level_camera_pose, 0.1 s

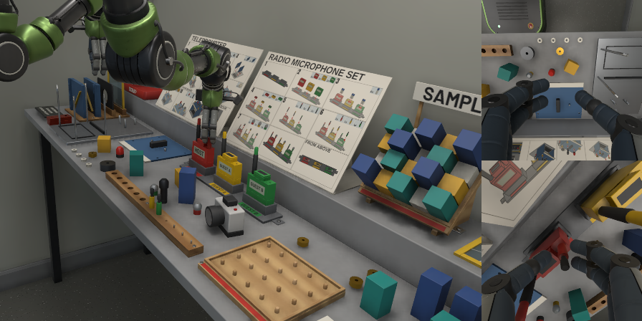R -59 380 1161, 0 100 -8, -3 -8 -100, 22, tips 0 -21 146, 12 18 147, -12 18 146. L -404 229 1258, 0 100 -1, -52 1 86, 31, tips 0 25 145, 12 -23 147, -12 -24 146. Base. Camera 501, 3 36 93, 100 -8 0
R485595540500600492497492400022t500500500i500500500m500500500 L399557565500600499448501586031t500500500i500500500m500500500 B500500500

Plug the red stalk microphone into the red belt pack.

R485590540500600491497491400025t500497501 L399557565500600499448500586031m500501500
